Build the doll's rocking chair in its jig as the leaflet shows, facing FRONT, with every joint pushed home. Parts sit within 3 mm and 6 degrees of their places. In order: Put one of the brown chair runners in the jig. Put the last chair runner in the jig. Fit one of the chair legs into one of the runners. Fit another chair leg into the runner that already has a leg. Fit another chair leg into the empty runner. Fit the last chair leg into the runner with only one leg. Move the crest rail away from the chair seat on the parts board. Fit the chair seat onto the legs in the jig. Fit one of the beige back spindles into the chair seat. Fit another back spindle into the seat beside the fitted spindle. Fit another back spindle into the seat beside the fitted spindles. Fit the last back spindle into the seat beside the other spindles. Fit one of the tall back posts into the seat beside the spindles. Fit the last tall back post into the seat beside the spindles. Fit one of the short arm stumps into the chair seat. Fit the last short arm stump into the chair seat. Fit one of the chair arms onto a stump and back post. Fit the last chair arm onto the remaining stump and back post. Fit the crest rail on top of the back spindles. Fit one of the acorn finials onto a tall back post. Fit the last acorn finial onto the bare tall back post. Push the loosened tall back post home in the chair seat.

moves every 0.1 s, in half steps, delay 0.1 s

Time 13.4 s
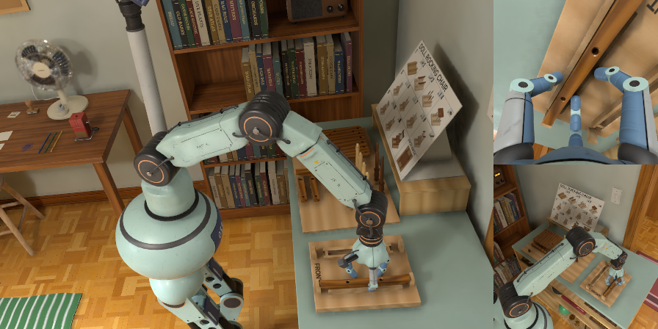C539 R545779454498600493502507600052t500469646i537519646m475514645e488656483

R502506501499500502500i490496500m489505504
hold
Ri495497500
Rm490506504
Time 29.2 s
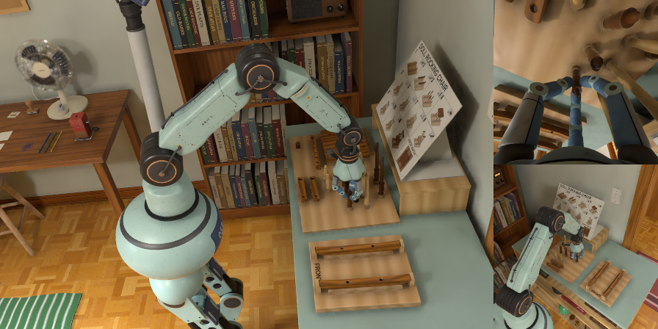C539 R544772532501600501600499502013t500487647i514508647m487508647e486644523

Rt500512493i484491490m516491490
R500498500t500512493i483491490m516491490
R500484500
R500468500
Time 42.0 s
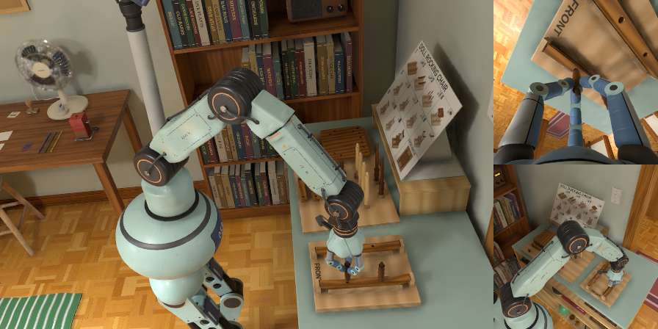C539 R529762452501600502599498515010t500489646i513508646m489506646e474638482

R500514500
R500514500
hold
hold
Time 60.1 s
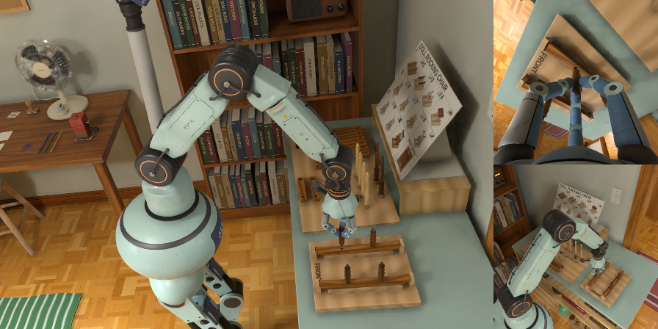C539 R530760482501600501599499515010t500489646i513508647m489506646e473631498

R500514500
R500514500
R500514500
R500514500
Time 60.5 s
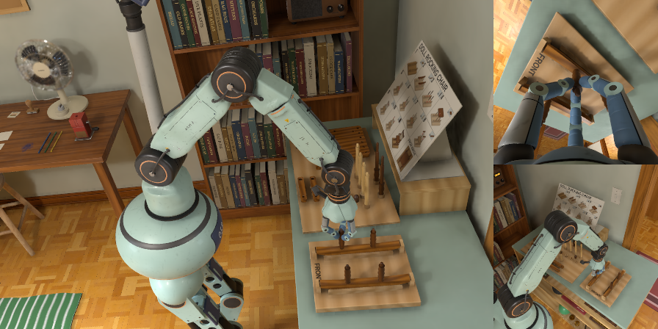C539 R530763482501600501599498515010t500489646i513508647m489506646e475633497

R500512500
hold
R500502500
hold
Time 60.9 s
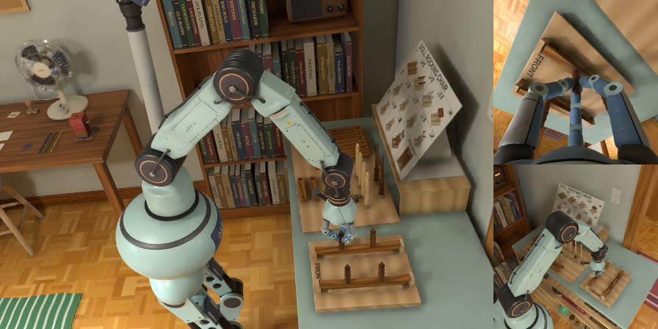C539 R530765482501600501599498515010t500489646i513508647m489506646e476634497

hold
Rt500508496i486493492m513494493
Rt500503499i495497498m505498498
Rt500499500i501500500m499501500
Rt500497500i503501500m497502500
Rt500495500i504502500m496503500
Rt500481499i514509499m485509499
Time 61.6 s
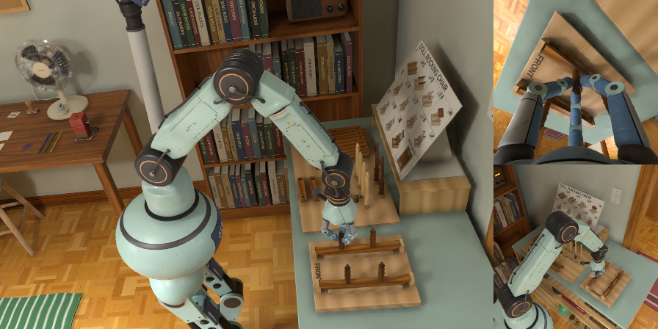C539 R530765482501600501599498515015t500487646i515508647m487508647e476634497

Rt500483500i513508500m486508500
Rt500488500i509505500m489506500
hold
Rm499500500
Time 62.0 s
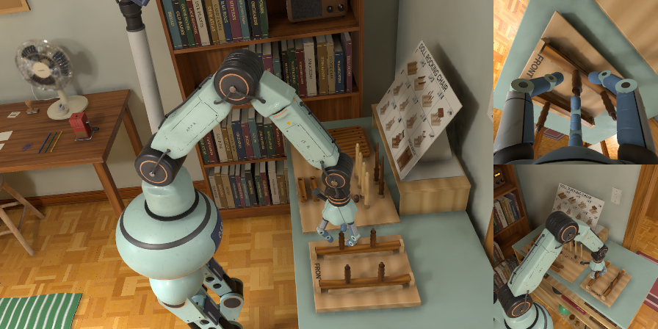C539 R530765482501600501599498515045t500470646i527515647m474515646e476634497

Ri499500500
hold
R500498500
R500484500
R500468500
R498456503
R497454510
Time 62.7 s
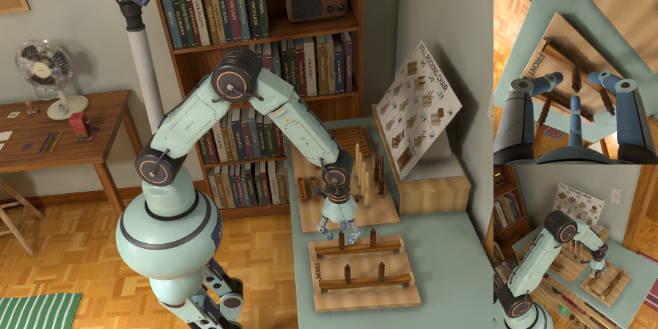C539 R530762482502600501599498515045t500469646i526515647m473515646e474632497

R499464534
R497478563498502499500
R493490594500502497500
R490498614500504497500
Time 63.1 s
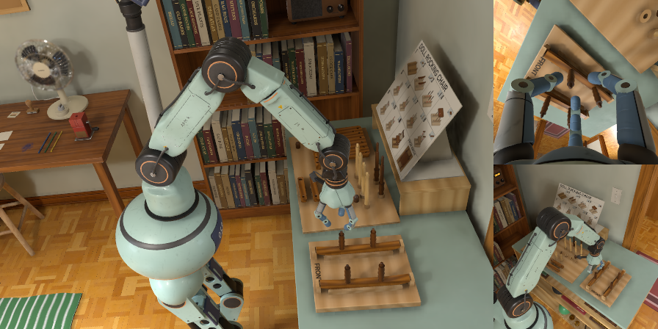C539 R530754490502600501599498515045t500469646i526515647m473515646e470627502

R489506625500504497500
R489512628502504497500
R491514632504504495500
R491516629501506496500
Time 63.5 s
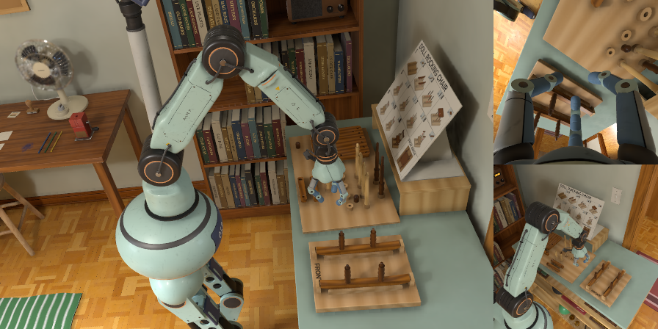C539 R528755517505600500599495512045t500469646i526515647m473515646e468625515

R492518628501506496500
R494518629502506494500
R492518628502506494500
R494518629502504494500
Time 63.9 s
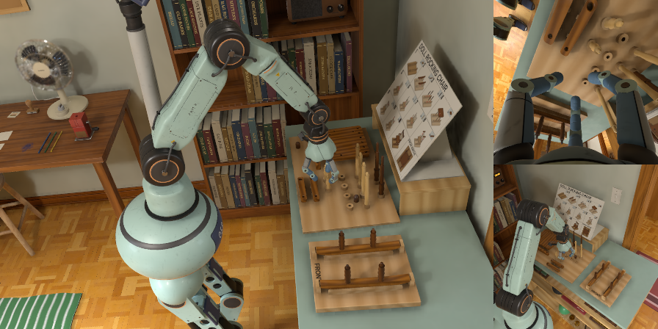C539 R526759546509600500599491507045t500469646i526515647m473515646e469627529

R494520629502504494500
R494522629502504494500
R495522628502504497500
R495524628502504497500
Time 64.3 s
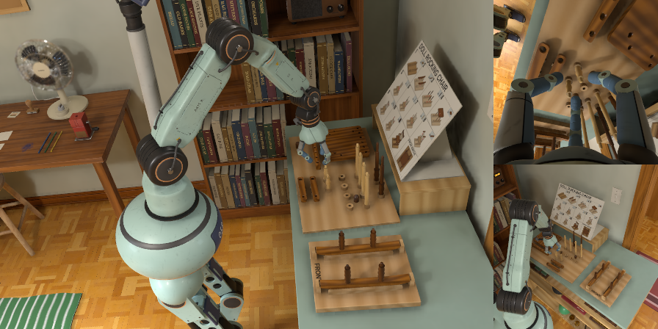C539 R525763575513599500599487504045t500469646i526515647m473515646e469633545

R495526620
R497530609
R499534583
R502538557
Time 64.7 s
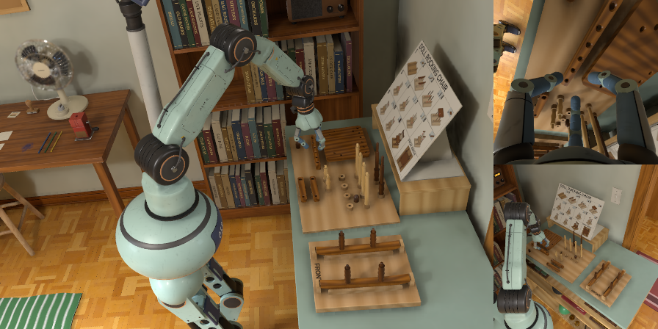C539 R524769601514599500599486502045t500469646i526515647m473515646e470644560

R504536528
R505530509501500498500
R503516500
R501504498
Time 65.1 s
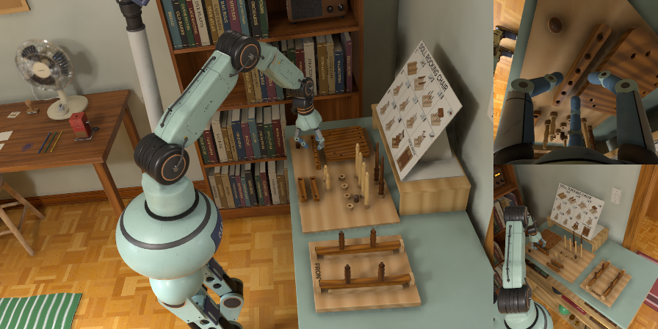C539 R525777609514599500599486502045t500469646i526515647m473515646e472652566

hold
hold
R503516500
R506532502503500500500
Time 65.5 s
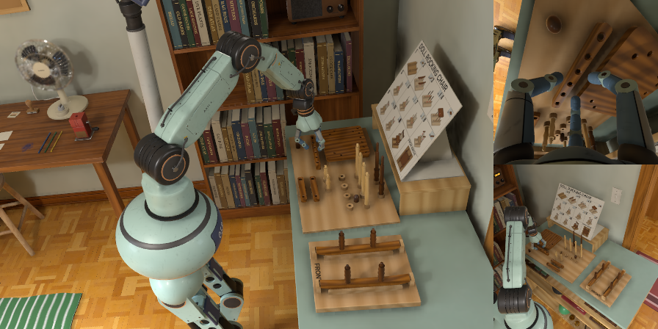C539 R525777609515599500599485502045t500469646i526515647m473515646e472652566

R506538502
R504530501
R503518500
hold
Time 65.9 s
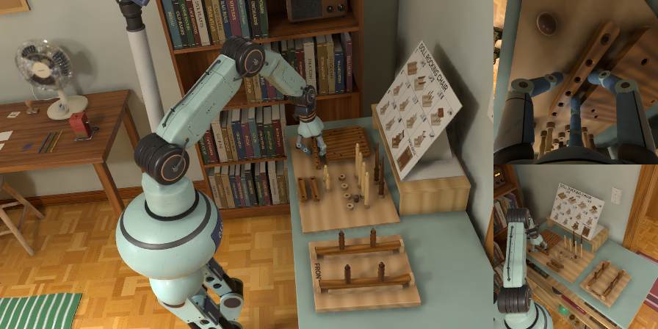C539 R526784609515599501599485502045t500469646i526515647m473515646e474657567

hold
hold
Rt500504500i496497500m504498500
R497500500
Rt500504500i496497500m504498500
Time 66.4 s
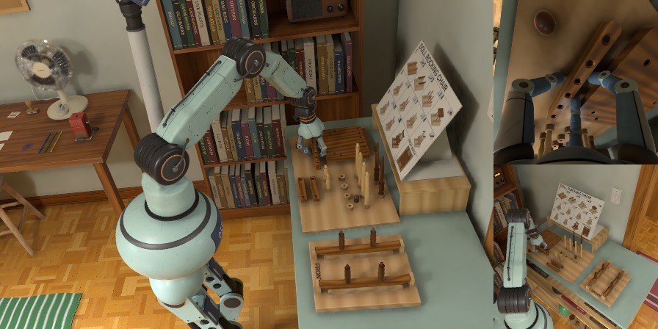C539 R526785609515599501599485502042t500471646i525514647m475514646e475658567

Rt500504500i496498500m504498500
Rt500504500i496498500m504498500
Rt500504500i496498500m504498500
Rt500504500i496498500m504498500
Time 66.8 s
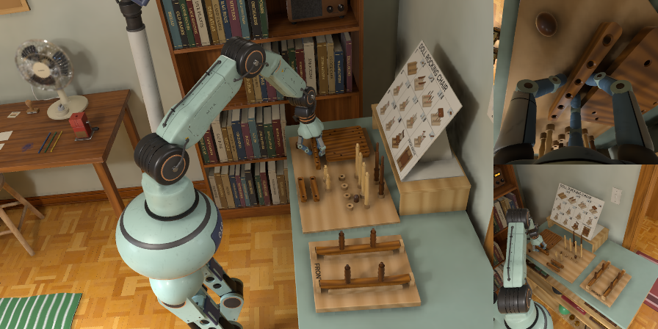C539 R526785609515599501599485502031t500476646i520512647m479512646e475657567

Rt500504500i495497500m504498500
Rt500504500m504498500
Rt500499500i495497500m504497500
Ri495496500m504497500
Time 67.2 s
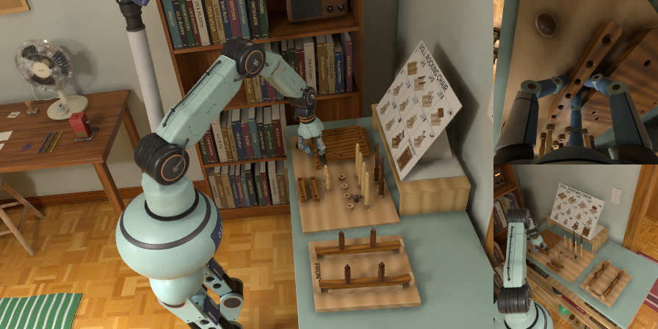C539 R526785609515599501599485502024t500479647i516510647m483511647e475657567

Ri495496500m505496500
Ri494496499m505496500
Ri499499499m505496500
Rm506496499
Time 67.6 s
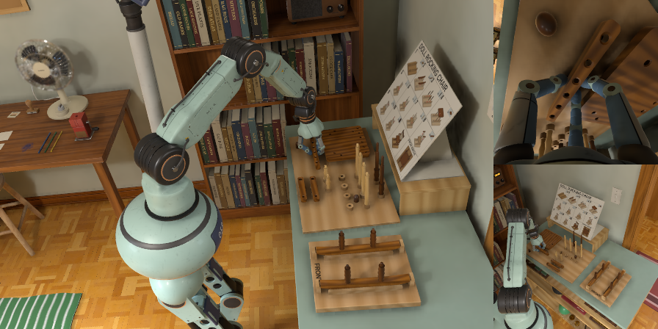C539 R526785609515599502599485502019t500476647i512508648m487508648e475657567

Rm506496499
Rm506495499
Rm506495499
Rt500503499i497497498m504496497
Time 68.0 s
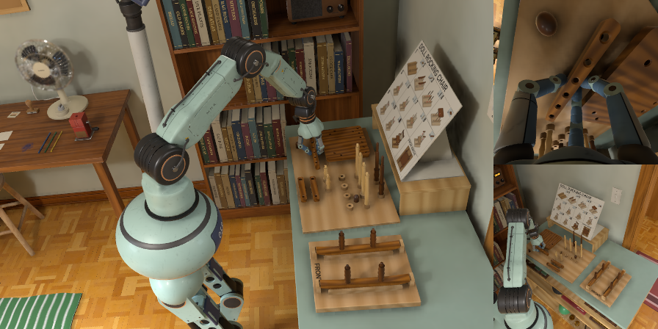C539 R526785609515599501599485502017t500476647i512508647m492507648e475657567

Rt500508497i492494496m508493494
Rt500513495i487492493m512490491
Rm511490492
R500494500t500514495i490493494m509491493
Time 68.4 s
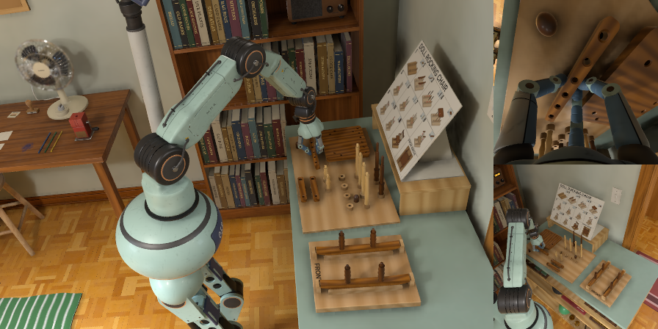C539 R526785609515599501599485502011t500476647i508506645m495506646e475657567

R500480500
R498462503499500502500t500513495m509490493
R495446509499500504500
R493446519501500506500
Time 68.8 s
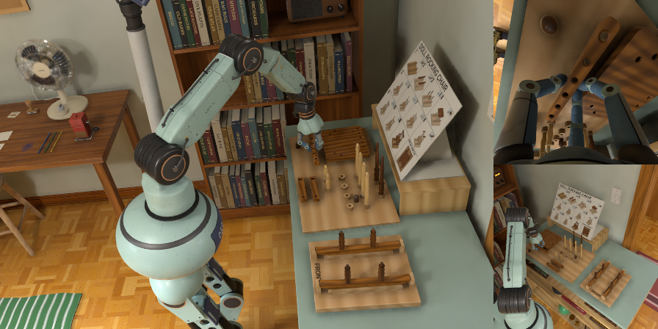C539 R525779610514599501599486502010t500477647i507506645m495506646e473655567

R488458529501500506500i492492494m508490493
R490476530
R494494521499500502500
R497504510
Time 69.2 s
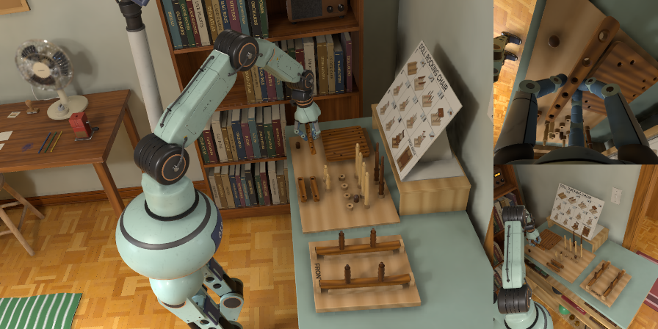C539 R523771615511599501599489502010t500477647i507506645m495506646e470651567

Ri492491494m507489494
hold
hold
R506512499500500513500
R509522502500502526500
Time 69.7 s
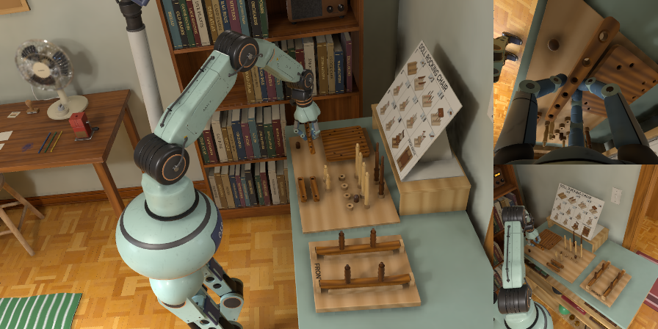C539 R523772616511599501599489502010t500477647i507505645m495505646e470652568

R509532502500500526500
R507536501501500518500t500513494i493491494m506489494
R503540500500500510500
R502538501
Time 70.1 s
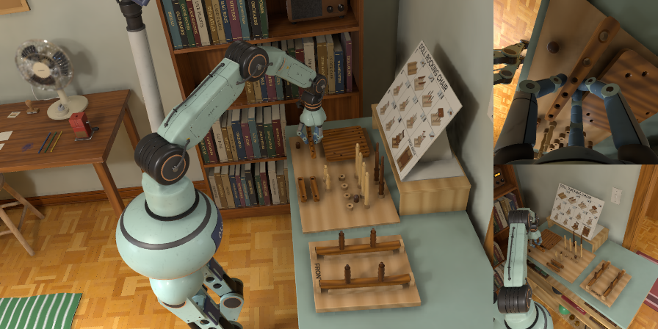C539 R524779616494600501600506501010t500476647i507505645m495505646e477662568

R502530501t500513495i491494494m512491492
R501522498
R501512498
hold
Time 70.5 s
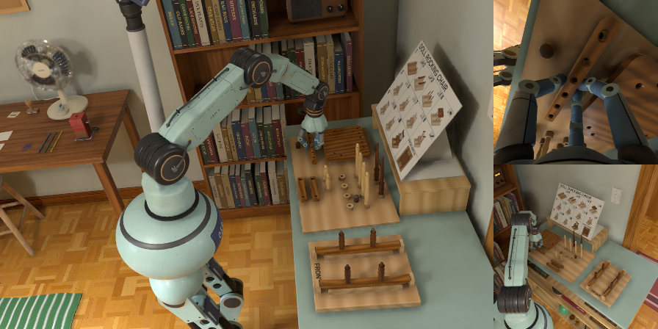C539 R524785616492600501600508501010t500476647i507505644m495505646e479668569

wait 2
Rt500506497i495497497m506495496
Rt500499500i499500500m500499500
Rt500498500i502501500m498501500
Rt500496500i504502500m496502500
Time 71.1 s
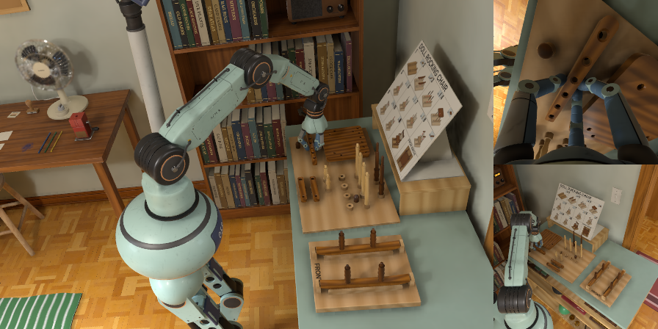C539 R524786616493600501600507501012t500475647i508506645m495506646e479668570

Rt500491500i513507501m486507500
Rt500487499i516508501m477511499
Rt500493499m481509500
Rt500502500i509504501m489505501
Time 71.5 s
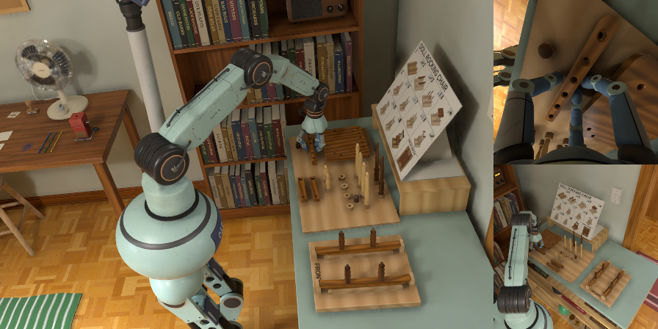C539 R524786616493600501600507501032t500467647i517511646m484511646e479668570

Rt500506500
hold
Rm499499500
hold
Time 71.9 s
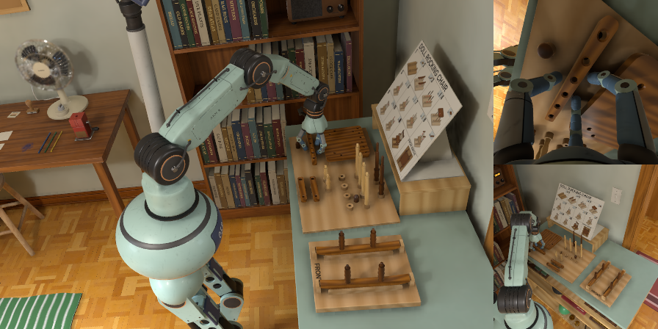C539 R524786616493600501600507501045t500469647i526515646m474516647e479668570

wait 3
Rm499500501
R497494500500502500500
R492480501500504500500
R493462502503514500500
R502450504506528499500m501500499
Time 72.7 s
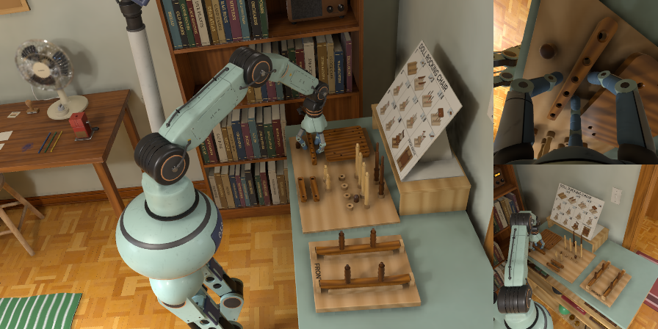C539 R524784616493600501600507500045t500469646i526515646m473515647e478666569

R518446503507548501500
R534450506509566502500
R545458504512578504500
R549464505514586508500
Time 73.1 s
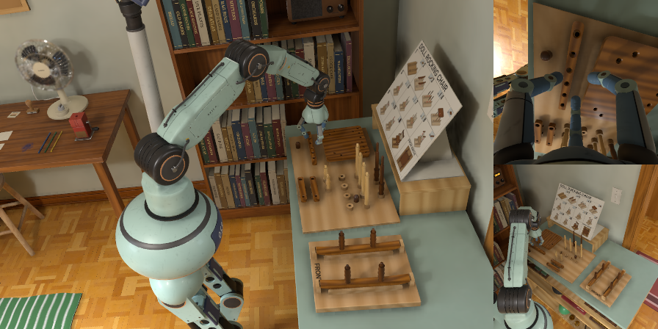C539 R527773617494599508594508466045t500469646i526515646m474515646e477659565

R552470502514586511500
R552472502516584512500
R556476503516580515500
R558482504513574515500
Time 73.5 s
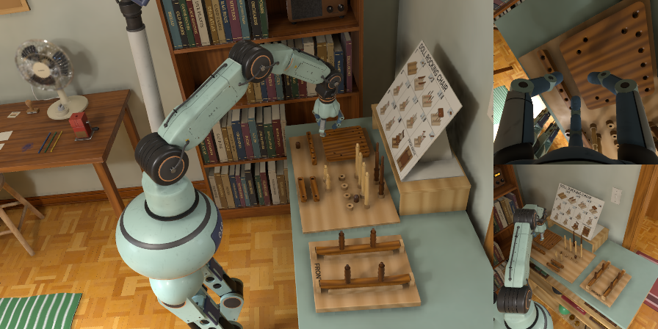C539 R538766618497597522553521418045t500469646i526515646m474515646e480658560

R555494507512560514500
R550506511510542510500
R534516511508526506500
R517520511503514502500
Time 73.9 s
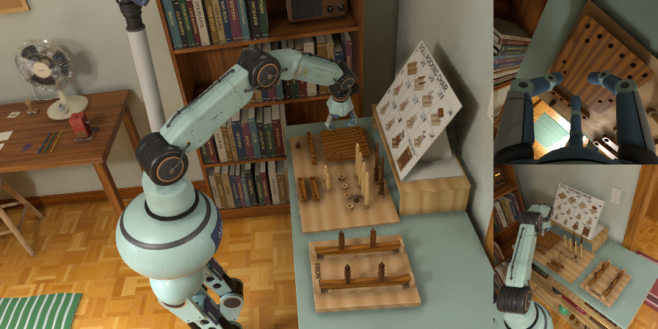C539 R551764620499595532508532406045t500469646i526515646m474515646e485665558

R507518508502506501500
hold
hold
hold
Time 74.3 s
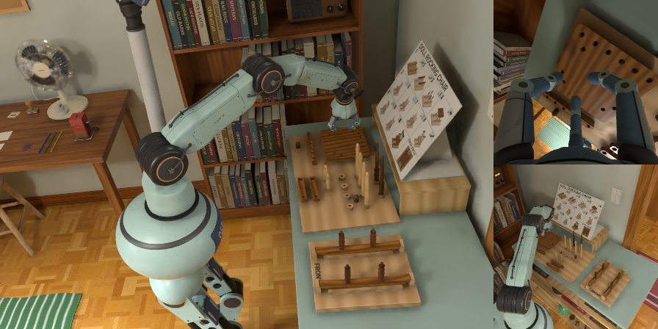C539 R553767622500594534501534406045t500469646i526515646m474515646e487669558

Rt500496501i504503501m496502501
Rt500476503i522513503m479512503
Rt500448498i546527498m453527498
Rt500434485i560535485m443533488
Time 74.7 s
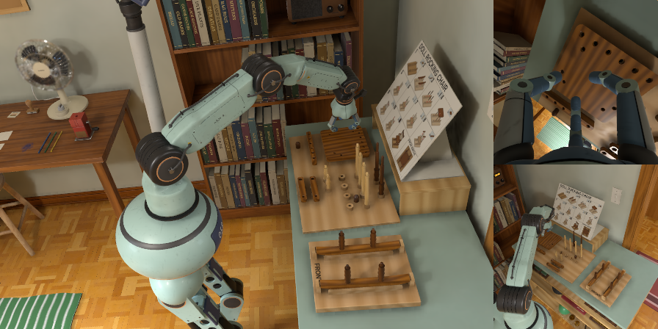C539 R553767622500594534501534406056t500463648i531518648m469518648e487669558

Rt500445478i551529479m449530478
Rm469518481
Rt500487490
hold
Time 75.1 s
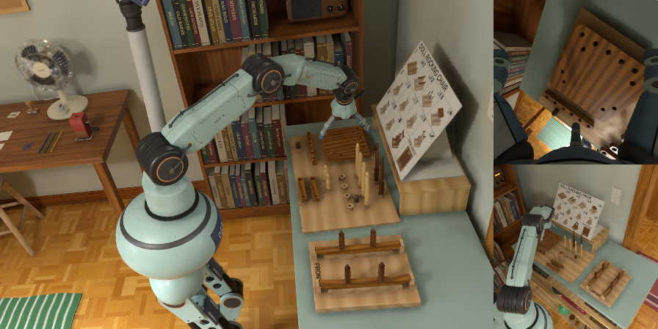C539 R553767622500594534501534406142t500400635i591552633m410552633e487669558

Ri502501498
hold
Rt500500499
hold
R500506503
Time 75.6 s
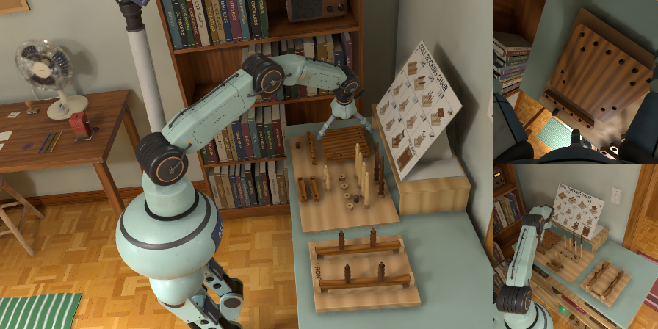C539 R553767622500594534501534406142t500391627i595555629m404556629e487669558

R499516504
R501528508
R502540514
R501546516
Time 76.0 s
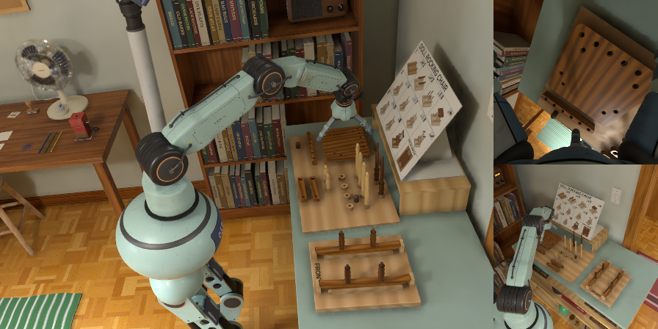C539 R553770623500594534501534406142t500391627i595555629m404556629e487672559

R501544516
R500536513
R500526510
R498514506
